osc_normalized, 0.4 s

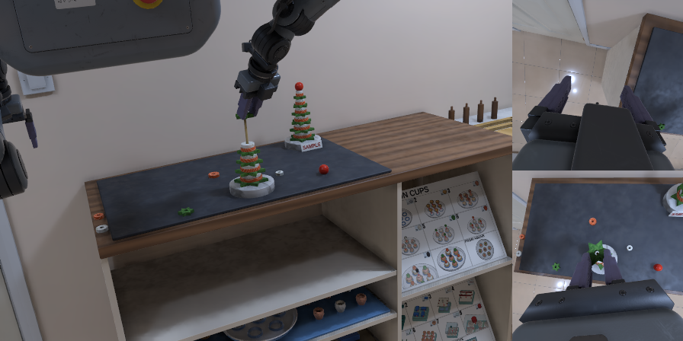R 355 -336 226, 56 15 -82, 26 -97 0, 24. L 511 227 210, 29 0 -96, 0 -100 0, 94. Base. Camera -824 73 513, 89 -31 -34, -36 -93 -10

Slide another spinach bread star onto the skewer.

[0.000, -0.001, -0.260, 0.000, 0.000, 0.000, 0.56, 0.000, 0.000, 0.000, 0.000, 0.000, 0.000, -1.00, 0.000, 0.000, 0.000]
